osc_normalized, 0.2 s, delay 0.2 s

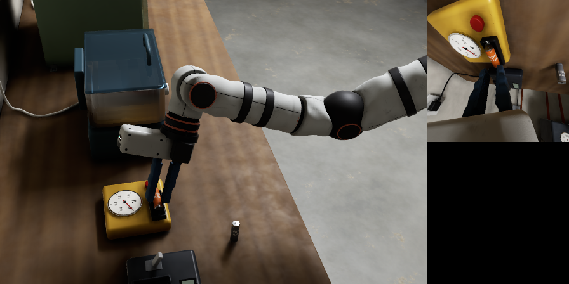R 602 -218 73, 31 40 -86, -94 -1 -34, 19. Camera 667 369 718, -19 -73 -66, -98 21 5

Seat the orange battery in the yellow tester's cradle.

[0.000, 0.000, 0.000, -0.005, -0.008, 0.000, 0.79]
